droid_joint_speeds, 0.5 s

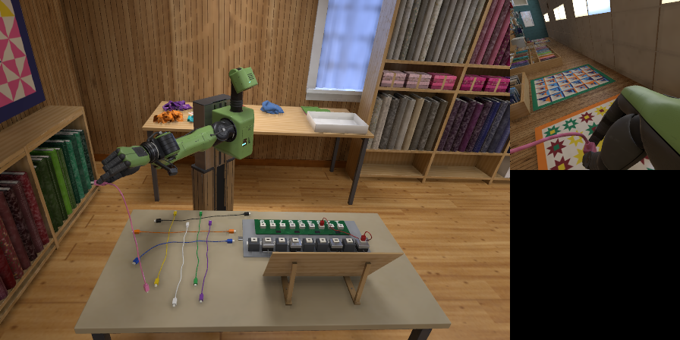R joints 36 88 70 -64 19, 326 -851 1365, -26 -85 -46, 51 -53 68, 3, tips 15 33 124, 16 57 126, 7 45 63, -10 43 56. Torso joints 693. Base. Camera 1059 -1172 1801, -52 71 -47, 78 62 6

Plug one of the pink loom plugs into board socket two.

[0.00, 0.00, 0.00, 0.00, 0.02, 1.00, 0.000, 0.000, 0.000, 0.000, 0.000, 0.000, 0.000, 0.000, 0.000, 0.000, 0.000, 0.000, 0.000, -0.130, -0.007, 0.226]
